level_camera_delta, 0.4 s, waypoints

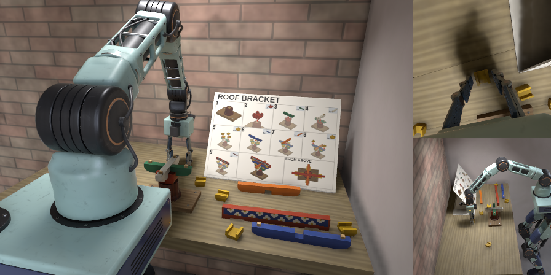R -101 492 1041, -1 100 -1, 97 1 -26, 55. Base. Camera 524, 0 35 94, 100 0 0

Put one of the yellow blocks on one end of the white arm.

R500506500500500500500 B500500500
